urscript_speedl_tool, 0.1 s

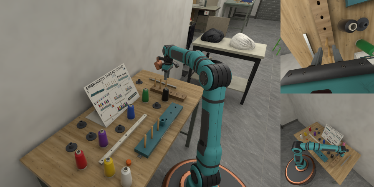R 216 728 1287, 0 100 0, -54 0 -84, 32. Base. Camera 883, 0 57 82, 100 -1 0

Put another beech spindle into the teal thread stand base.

speedl(in_tool([0.002, 0.001, 0.115, -0.05, -0.04, 0.00]), a=5)
rq_move(182)
set_base([0.000, 0.000, 0.00])
